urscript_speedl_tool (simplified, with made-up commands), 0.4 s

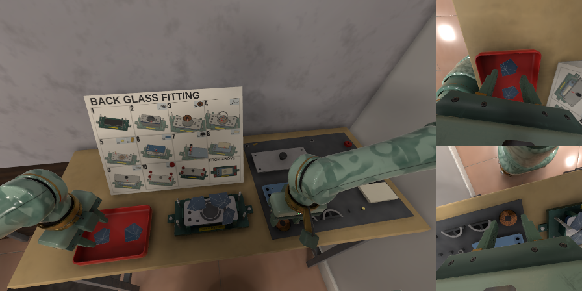R 176 503 180, 0 100 0, -99 0 -11, 50. L -308 499 150, 1 100 4, 16 -4 99, 47. Base. Head -7 49. Camera 546, 0 75 66, 100 0 0

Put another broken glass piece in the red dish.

right: speedl(in_tool([0.000, 0.000, 0.000, 0.00, 0.00, 0.00]), a=5)
right: rq_move(139)
left: speedl(in_tool([-0.189, 0.103, -0.091, 0.08, 0.01, 0.00]), a=5)
left: rq_move(168)
set_base([0.000, 0.000, 0.000])
set_head([0.00, 0.00])
